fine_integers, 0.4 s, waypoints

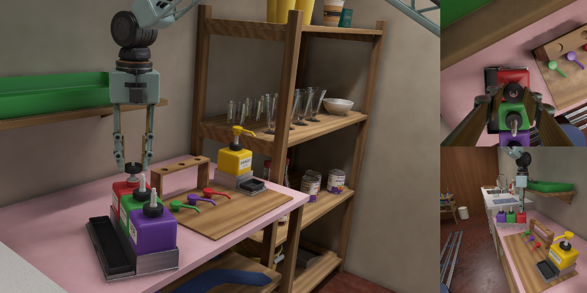R 990 114 198, 0 0 -100, -57 -82 0, 44. Base. Camera 158 827 580, 58 -76 -29, -78 -62 7
99048,11430,19765,29965,-9324,-63,4434,0,0,0

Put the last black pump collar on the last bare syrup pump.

99040,11434,16843,29973,-9426,-28,3513,0,-36,0
